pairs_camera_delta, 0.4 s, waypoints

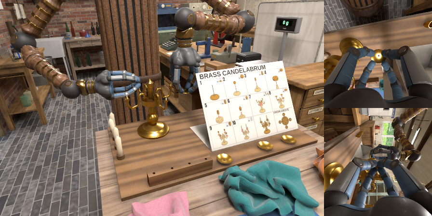R -114 -115 925, 99 -12 10, 5 -34 -94, 7, tips 0 -16 178, 12 -2 178, 0 11 177, -16 0 179. L 100 -89 918, 5 89 44, 58 -39 72, 33, tips 0 27 177, 27 0 178, 0 -25 177, -29 1 178. Base. Camera 515, -4 -90 -44

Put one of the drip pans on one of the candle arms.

R: position x=+1 y=+11 z=+5 rotation rx=+0.0 ry=+0.0 rz=+0.0 grip=-7 thumb thumb_x=-1 thumb_y=+23 thumb_z=-15 index index_x=-28 index_y=+5 index_z=-20 middle middle_x=+13 middle_y=-26 middle_z=-19 ring ring_x=+25 ring_y=-13 ring_z=-17 | L: position x=+0 y=+0 z=+0 grip=-14 thumb thumb_x=+0 thumb_y=-4 thumb_z=-2 index index_x=-13 index_y=+0 index_z=-6 middle middle_x=+0 middle_y=+10 middle_z=-5 ring ring_x=+13 ring_y=-1 ring_z=-6 | base forward=+0 left=+0 turn_left=+0.0
